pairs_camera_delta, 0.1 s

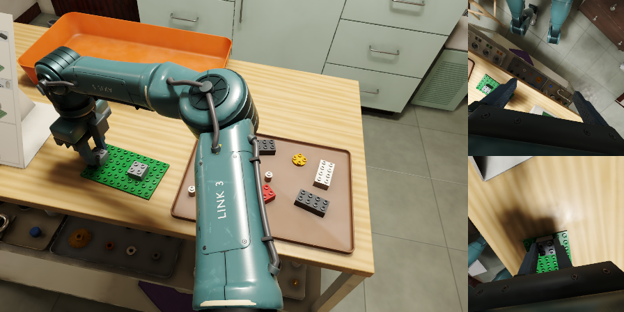R -292 -8 698, -7 63 78, 33 -72 61, 30. L -392 56 400, -7 63 78, -98 11 -17, 110. Base. Camera 589, 7 -63 -78

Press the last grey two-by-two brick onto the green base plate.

R: position x=+1 y=+3 z=+3 grip=-30 | L: position x=+0 y=+0 z=+0 | base forward=+0 left=+0 turn_left=+0.0
